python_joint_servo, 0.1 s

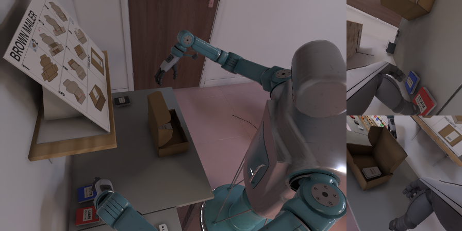R joints 71 51 -34 82 80 -85 -26, 588 -341 163, -3 -4 -100, 70 71 -5, 74, tips 15 3 124, 21 92 125, 4 92 125. L joints 88 47 -81 73 90 -42 -52, 691 282 83, 41 19 -89, -43 90 0, 76, tips 15 -2 124, 21 -92 125, 4 -92 125. Torso joints 220. Base. Camera 446 498 822, 7 -67 -73, -98 -20 9
right.servo_j([1.237, 0.887, -0.601, 1.438, 1.403, -1.491, -0.460])
right.gripper.move(0.074)
right.move_thumb(0.015, 0.003, 0.124)
right.move_index(0.021, 0.092, 0.125)
right.move_middle(0.004, 0.092, 0.125)
left.servo_j([1.538, 0.813, -1.421, 1.270, 1.565, -0.726, -0.905])
left.gripper.move(0.076)
left.move_thumb(0.015, -0.002, 0.124)
left.move_index(0.021, -0.092, 0.125)
left.move_middle(0.004, -0.092, 0.125)
torso.move(0.220)
base.move(0.000, 0.000, 0.000)

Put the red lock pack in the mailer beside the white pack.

right.gripper.move(0.075)
right.move_thumb(0.015, 0.002, 0.124)
left.servo_j([1.505, 0.736, -1.362, 1.045, 1.678, -0.742, -1.145])
left.move_thumb(0.015, -0.001, 0.124)
